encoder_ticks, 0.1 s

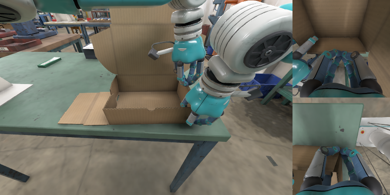R joints 58 40 -78 120 53 -86 -43, 356 -132 26, 17 -1 -98, -69 72 -12, 9, tips 0 -14 123, 5 0 123, 0 8 124, -13 0 123. L joints 77 1 -65 60 73 -77 -64, 452 -128 90, 1 -24 -97, 70 70 -16, 0, tips 0 6 122, 8 0 123, 0 -6 123, -8 0 124. Torso joints 485. Base. Head 0 40. Camera 161 0 268, 77 0 -64, 0 -100 0
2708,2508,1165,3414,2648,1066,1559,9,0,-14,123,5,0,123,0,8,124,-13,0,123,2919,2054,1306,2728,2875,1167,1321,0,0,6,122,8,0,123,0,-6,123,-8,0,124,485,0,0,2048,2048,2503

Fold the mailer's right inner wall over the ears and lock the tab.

2708,2509,1166,3413,2649,1067,1558,0,0,-11,122,0,0,120,0,2,120,-9,0,121,2911,2051,1301,2723,2870,1175,1316,0,0,0,120,0,0,119,0,2,118,0,0,119,485,0,0,2048,2047,2502
